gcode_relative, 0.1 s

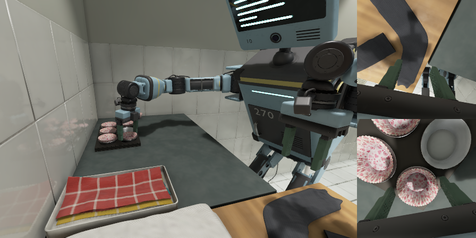R 660 -356 46, 5 -6 -100, -84 -55 0, 88. L 421 237 163, 0 0 -100, -10 -100 0, 55. Base. Camera 844 383 357, -50 -81 -30, -86 52 3

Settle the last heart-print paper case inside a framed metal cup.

T1 G91 G1 X-0.2 Y-0.5 Z4.4
